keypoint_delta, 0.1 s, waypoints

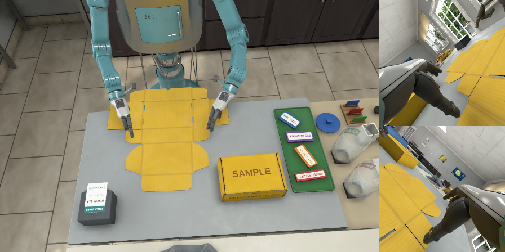R -310 1101 689, 14 88 -45, 28 -47 -84, 72, tips 15 -12 123, 16 106 123, 6 44 77. L 52 1101 715, -22 88 -42, 40 47 79, 96, tips 15 12 123, 21 -106 124, 4 -106 125. Base. Camera 1950, -4 84 53, 100 5 0

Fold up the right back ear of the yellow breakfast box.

R500501501503496493499502506t500507501i499492502m500500497 L498498501500501498500499498t500500500i500500500m500500500 B500500500
